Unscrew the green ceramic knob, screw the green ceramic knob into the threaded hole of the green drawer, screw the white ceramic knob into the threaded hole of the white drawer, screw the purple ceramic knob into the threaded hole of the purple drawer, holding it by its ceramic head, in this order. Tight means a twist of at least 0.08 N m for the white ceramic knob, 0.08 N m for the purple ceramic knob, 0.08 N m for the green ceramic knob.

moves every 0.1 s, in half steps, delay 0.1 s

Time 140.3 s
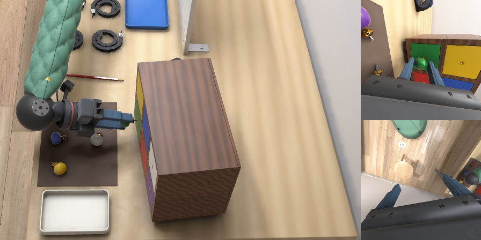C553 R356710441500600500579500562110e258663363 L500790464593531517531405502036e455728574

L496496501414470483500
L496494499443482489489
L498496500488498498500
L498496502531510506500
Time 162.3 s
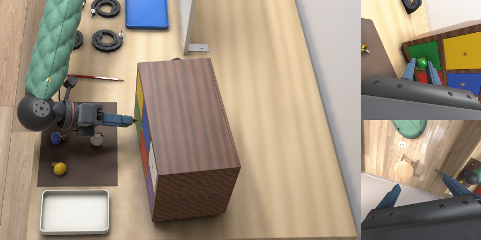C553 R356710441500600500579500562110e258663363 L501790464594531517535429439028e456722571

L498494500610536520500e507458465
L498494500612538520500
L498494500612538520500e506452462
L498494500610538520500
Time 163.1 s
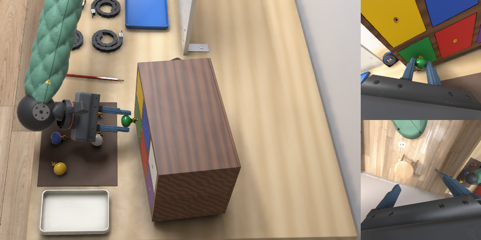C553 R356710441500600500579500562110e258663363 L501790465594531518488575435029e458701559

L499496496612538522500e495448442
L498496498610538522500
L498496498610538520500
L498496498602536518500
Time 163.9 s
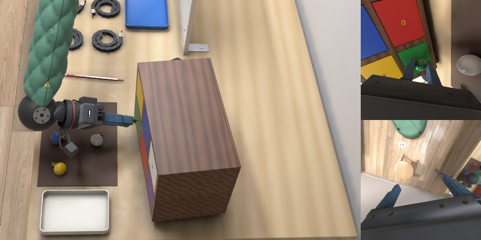C553 R356710441500600500579500562110e258663363 L501790465593531518464582545028e456684546

L496496497453486491508
L496496497408470482500e509558526
L498496500388464478500
L498496500388464480500
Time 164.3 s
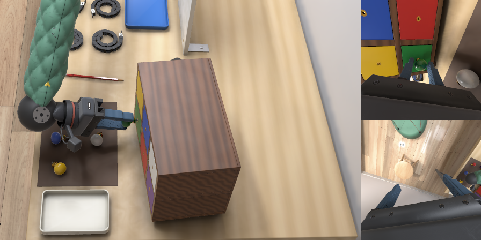C553 R356710441500600500579500562110e258663363 L501790464593531517470595492036e457692553

L497498504386462479500e505564534
L498496502388464478500
L496496499390464478500
L498496502386462477500e498558518
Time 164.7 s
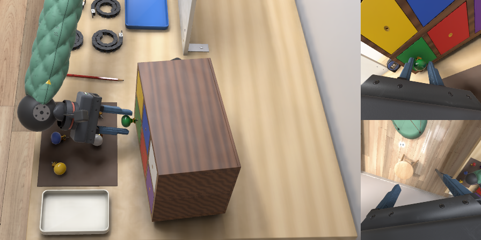C553 R356710441500600500579500562110e258663363 L501790464593531517496558419036e458705562

L498496500388464478500
L498496502390464478500
L496496501390464480500e495550513
L498496500390464480500
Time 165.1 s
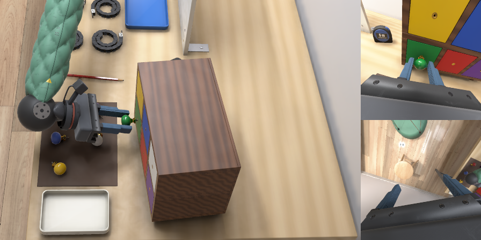C553 R356710441500600500579500562110e258663363 L501790464593531517525478406036e457715568

L498496500390464478500
L496498501388464478500e493550507
L496496501388464478500
L498494500390464480500
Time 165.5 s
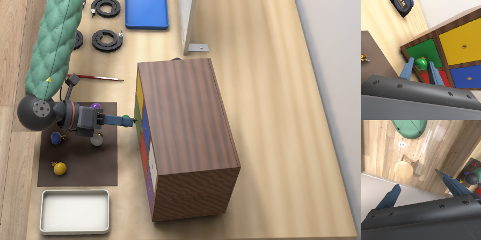C553 R356710441500600500579500562110e258663363 L501790464594531517535415461036e456724572

L498496502388462480500e489550502
L498496502392464480500
L498496500416472483500
L498496502447482489489
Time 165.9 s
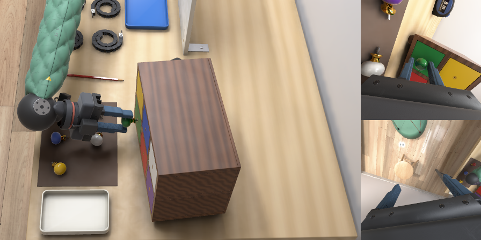C553 R356710441500600500579500562110e258663363 L501790464593531517523410538036e454733575

L496496499490498498500
L496494499532512504500e505486485
L496496499571524512500
L496496499598532518500
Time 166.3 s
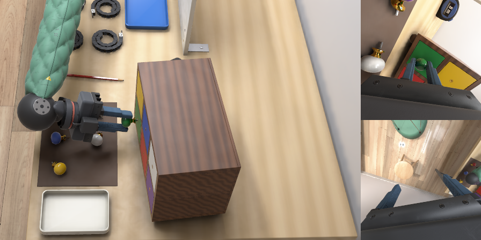C553 R356710441500600500579500562110e258663363 L501790464594531517527406520028e454731575

L496496499608536520500e510462471
L498496500610538520500
L498496500612538520500
L498496500612538520500e507462463
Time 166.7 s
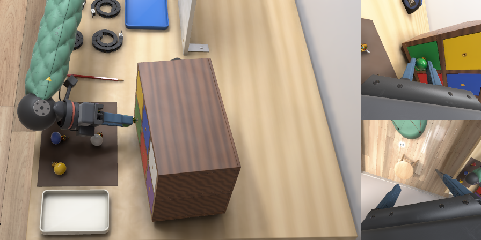C553 R356710441500600500579500562110e258663363 L501790464593531517535428440029e456722571

L498496500611538518500
L498494500611538518500e506460460
L498494500612538520500
L498494500610538520500e504452458
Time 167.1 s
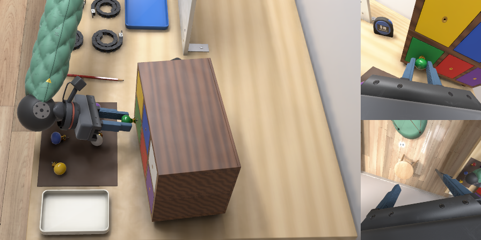C553 R356710441500600500579500562110e258663363 L501790465593531518518502402029e458712566

L498494498612540520500
L498494498612538520500
L498496498612538520500
Re506508499 L498496498610538520500e498450449
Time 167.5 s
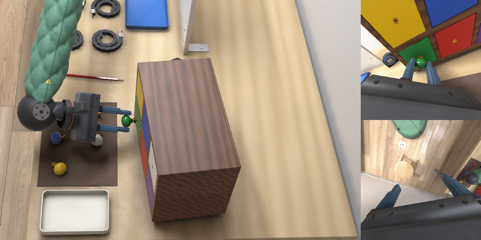C553 R356710441500600500579500562110e258663363 L501790465594531518488575435028e458701560

L498496498610538522500
L498496498614538523500
L498496498614538521500
L498496498598532518510e489450434
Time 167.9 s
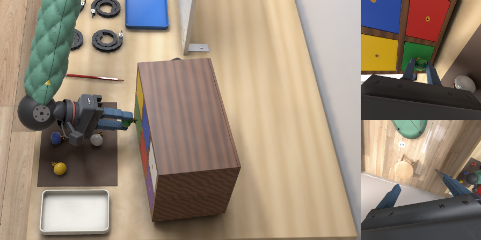C553 R356710441500600500579500562110e258663363 L501790465593531517468595504028e457692553

L498496498522508504508
L496496497437480489500
L497498504396466481500
L499494504388464478500
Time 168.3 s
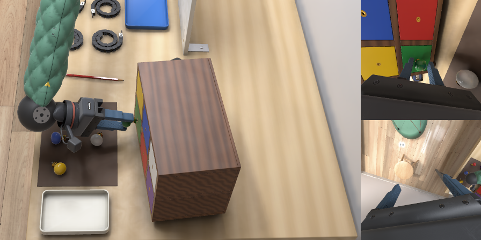C553 R356710441500600500579500562110e258663363 L501790464593532517469595491036e457692553

L498496502386462477500e505562525
L496496499390464478500
L496496497388464478500
L498498502388464478500
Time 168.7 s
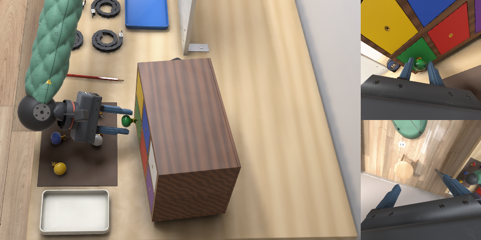C553 R356710441500600500579500562110e258663363 L501790464593531517496558419036e458704562

L498496502388464480500e497556516
L498496502386462479500
L496496499388462478500
L496498501390464478500e494550509
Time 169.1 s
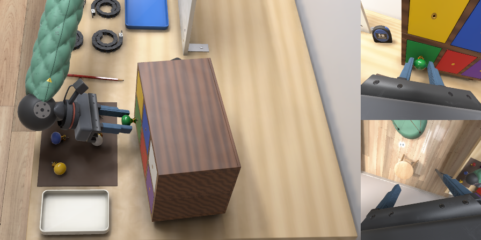C553 R356710441500600500579500562110e258663363 L501790464593531517525479405036e457715568

L498496502388464478500
L498494500388464480500
L496496499390464480500e491550502
L498496502388464480500
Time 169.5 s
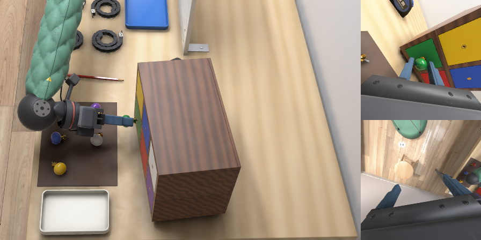C553 R356710441500600500579500562110e258663363 L501790464593531517536415460036e456725572

L498496502388462478500e491544504
L498496502396464479500
L496496499414472483500
L498496500445482489489
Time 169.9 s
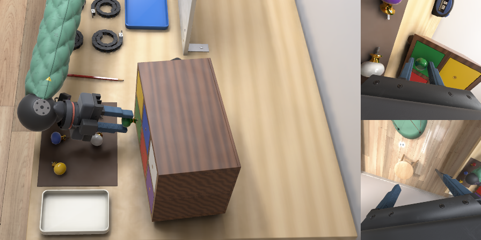C553 R356710441500600500579500562110e258663363 L501790464593531518524408532036e454731574

L498496500490498498500
L496496499531512506500e504490480
L498494502571524512500
L498494502596532517500
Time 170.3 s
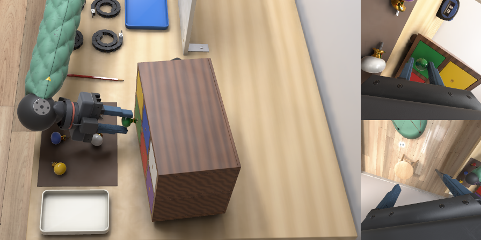C553 R356710441500600500579500562110e258663363 L501790464594531517527406521036e454731575

L498496502610536520500e510462469
L498496500612536520500
L498496500612536520500
L498496500612536520500e508460469
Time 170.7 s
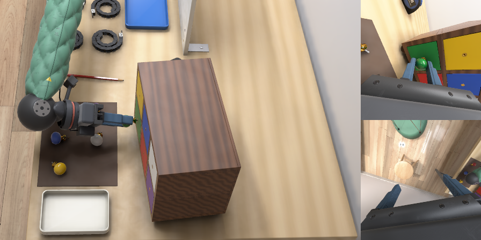C553 R356710441500600500579500562110e258663363 L501790464593531517535428440028e456722571

L498496500612538520500
L498494500612540520500e506458460
L498494500612540520500
L498494500612538520500
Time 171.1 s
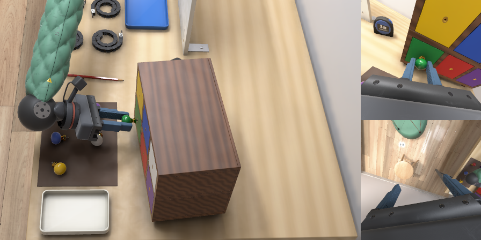C553 R356710441500600500579500562110e258663363 L501790465593531518521492403029e457715568

L498494498611538518500e503458456
L496494497612540520500
L498496498612538520500e501448453
L498496498614538521500
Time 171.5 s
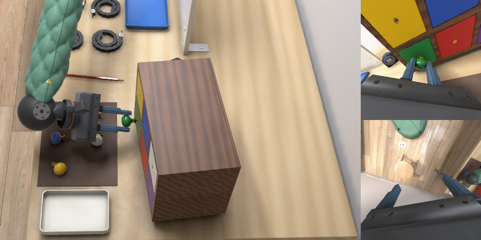C553 R356710441500600500579500562110e258663363 L501790465594531517488574434028e458701560

L498496498612538520500
L498496498612538522500e493444442
L496496497610536522500
L496496497604534519500
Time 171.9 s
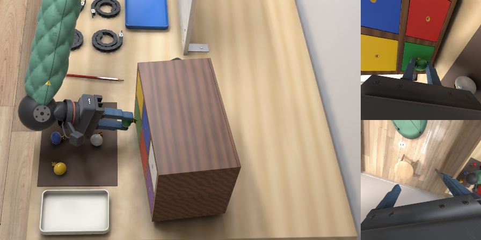C553 R356710441500600500579500562110e258663363 L501790465593531518466593515028e457689550

L496496497565522513500
L496496499524510505500
hold
L496496499500500500500
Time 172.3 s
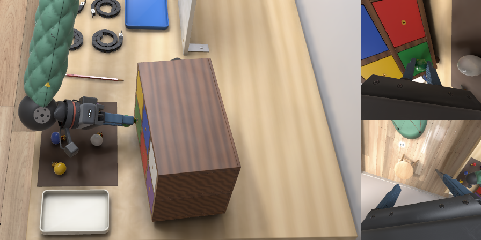C553 R356710441500600500579500562110e258663363 L501790465593531517464582545028e456684547

hold
hold
L496496499453486491508
L496496499408470482500
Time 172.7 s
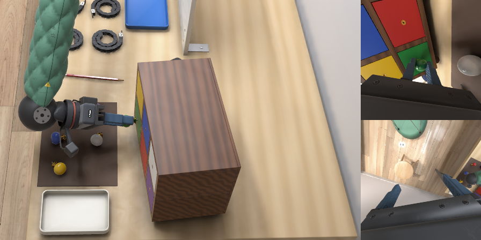C553 R356710441500600500579500562110e258663363 L501790465593531517465588533028e456686548

L498496500390464480500
L498496502388464480500e506564532
L497496504386462477500
L498496502390464478500
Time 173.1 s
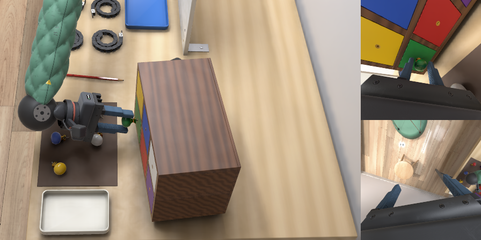C553 R356710441500600500579500562110e258664363 L501790464593531517481584449036e458699558

L498498500390464480500e500556520
L498498502388464480500
L496496499386462477500
L498496502392464478500e496554511
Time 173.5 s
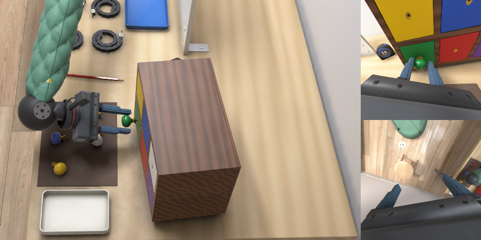C553 R356710441500600500579500562110e258663363 L501790464593531517511520403036e458710565

L498496500388462478500
L498496502388464480500
L496498501386464479500e493550513
L498494500390464478500
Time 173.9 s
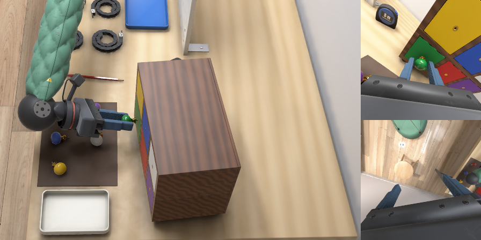C553 R356710441500600500579500562110e258663363 L501790465593531517533441426036e456720571

L496494499388462478500
L498498502388462480500e491548504
L498496502388464480500
L498494500392464478500
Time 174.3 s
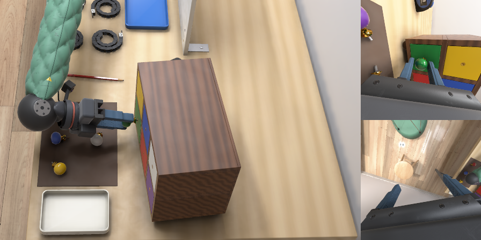C553 R356710441500600500579500562110e258663363 L501790464593531517531405503036e455729574

L498496502414472483500
L498496500445482489490e495520493
L498496502488496498500
L496494499531510506500
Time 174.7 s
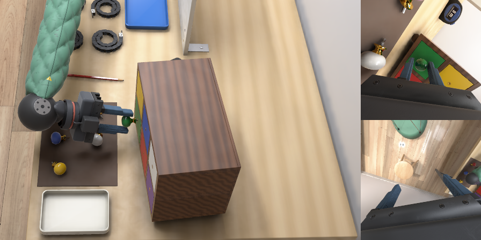C553 R356710441500600500579500562110e258663363 L501790464593531517521413545028e454733575

L496496499571524512500
L496496499598534518500
L498496500610538520497e510462471
L498496500610536520500
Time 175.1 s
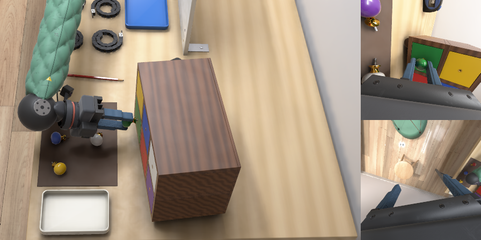C553 R356710441500600500579500562110e258663363 L501790464594531517534408479028e455727573

L498496500612538520500e509460465
L498496500612538520500
L498494500612538520500
L498494500611538518500e506460460
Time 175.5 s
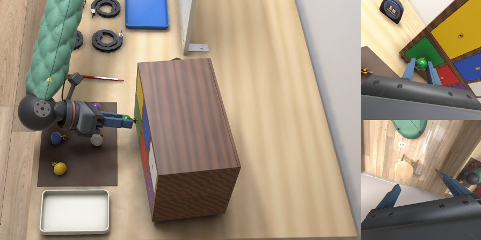C553 R356710441500600500579500562110e258663363 L501790465593532517529462412028e457718569

L498494498611538518500
L498494498612538520500
L498494498614538521500e503456456
L498496498612538520500
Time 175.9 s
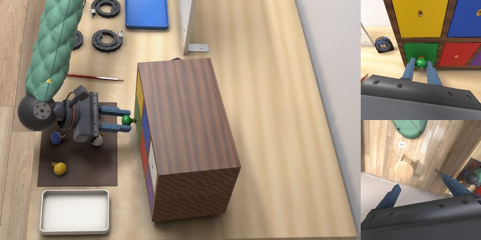C553 R356710441500600500579500562110e258663363 L501790465593531518503543410029e458707563

L498496498610538522500e501450453
L498496498608538522500
L498496498610538522500
L498496498610538520500e494446440
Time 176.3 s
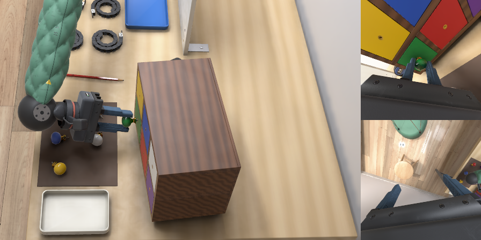C553 R356710441500600500579500562110e258663363 L501790465593531517475592471028e458696556

L498496498614538521500
L498496500598532518510
L498496500520506504508
L498496500437480489500
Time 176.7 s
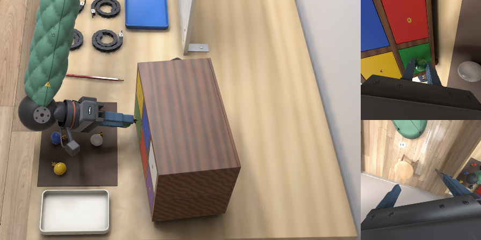C553 R356710441500600500579500562110e258663363 L502790464593531517465589531038e457687549

L498496502394466481500e507560534
L498496502386464477500
L496494499388462478500
L496496501388462480500
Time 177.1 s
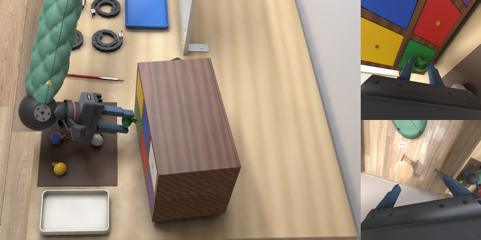C553 R356710441500600500579500562110e258663363 L502790464593531518481584450036e458699558

L496496499390464478500e500560522
L498496502390464478500
L498496500390464478500e497548514
L498498502390464478500
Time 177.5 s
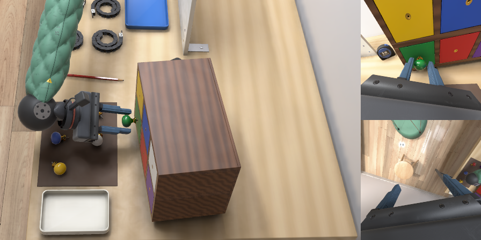C553 R356710441500600500579500562110e258663363 L501790465593531517511520403036e458710565

L496496499388464478500
L498498502388462480500e494552511
L498496502388462480500
L496494499390464478500
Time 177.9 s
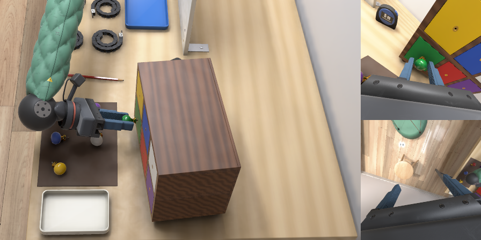C553 R356710441500600500579500562110e258663363 L502790464593532518534442426036e456720570

L496496499388464478500e491552504
L498496500388464478500
L498496502388464478500e491544504
L498498502394464481500
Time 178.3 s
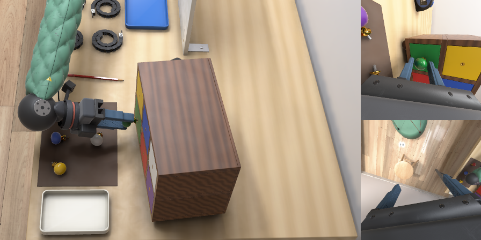C553 R356710441500600500579500562110e258663363 L501790464594531517531405503036e455729574

L498496500415472485500
L498496502443482489489
L496496501491498496500
L496494499532510504500e504490482
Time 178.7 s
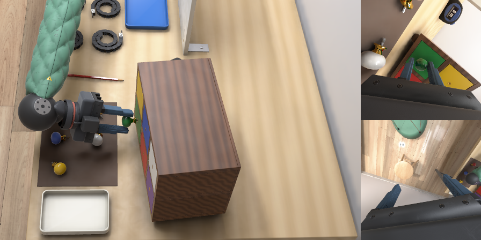C553 R356710441500600500579500562110e258663363 L501790465594531517521413544028e453734576

L496496499571524512500
L496496497598534518500e510466471
L498496500610536520500
L498496500612536520500e510460469
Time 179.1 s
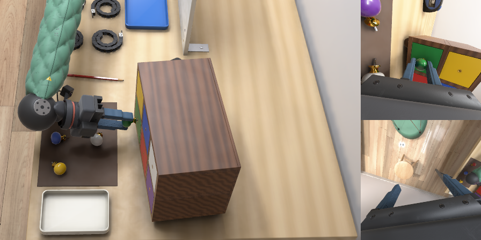C553 R356710441500600500579500562110e258663363 L501790465594531517533406490028e455729574

L498496500612536520500
L498496500612538520500
L498496500610538520500e507458465
L498494500614538521500
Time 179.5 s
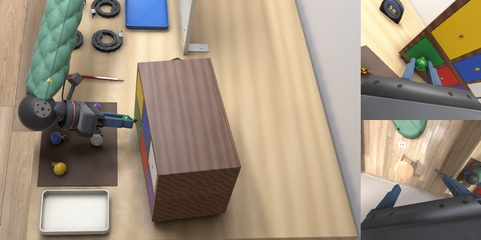C553 R356710441500600500579500562110e258663363 L501790465593531517529462412029e457717569

L496494499610536520500
L498494500610538520500e504460460
L498494498610538520500
L498494498612540520500e502450458
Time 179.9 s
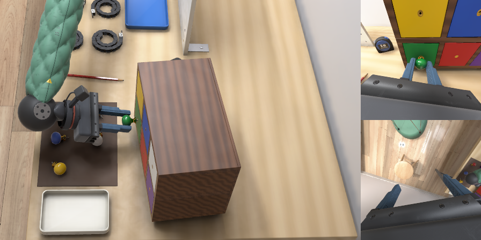C553 R356710441500600500579500562110e258663363 L501790465593531518503543410029e458707563

L498494498610538520500
L500496498612538520500
L498496498612538522500e496450446
L498496498610538522500
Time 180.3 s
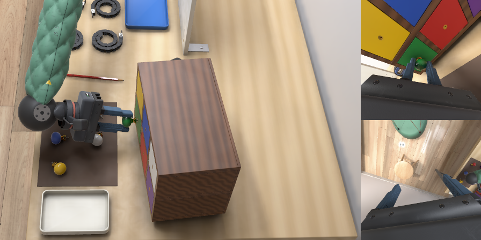C553 R356710441500600500579500562110e258663363 L501790465594531517474593473028e458696556

L498496500610538520500
L498496500604534519500e489450434
L498496500567522511500
L496494499524508505500
